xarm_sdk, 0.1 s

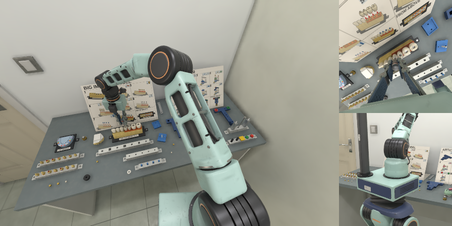R 490 391 133, -1 1 -100, -7 -100 -1, 16. Base. Camera -1 132 741, 67 -2 -74, -3 -100 0
arm.set_servo_cartesian([489.9, 390.8, 132.5, -179.6, 0.4, -3.7])
arm.set_gripper_position(100)
base.move(0.0, 0.0, 0.0)

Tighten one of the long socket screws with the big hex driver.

arm.set_servo_cartesian([489.9, 391.7, 131.6, -180.1, 0.3, -28.7])
arm.set_gripper_position(2)
base.move(0.0, 0.2, 0.0)
